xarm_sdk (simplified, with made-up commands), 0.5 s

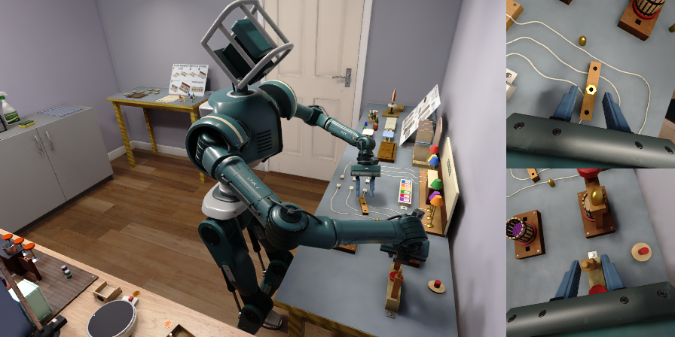R 569 -103 99, -1 53 -85, 100 0 -1, 35. L 424 263 53, 15 -50 -85, -96 -28 0, 42. Base. Camera 508 -875 777, -41 78 -48, 90 43 -6
right.set_servo_cartesian([569.4, -103.5, 99.0, -179.7, -31.8, 90.0])
right.set_gripper_position(267)
left.set_servo_cartesian([423.9, 263.1, 52.6, -179.8, -31.5, -73.8])
left.set_gripper_position(322)
base.move(0.0, 0.0, 0.0)

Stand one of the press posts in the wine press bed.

right.set_servo_cartesian([569.4, -102.7, 98.4, -179.7, -31.8, 90.1])
right.set_gripper_position(14)
left.set_servo_cartesian([423.6, 263.2, 52.8, -179.8, -31.5, -73.8])
base.move(-0.2, 0.2, 0.0)
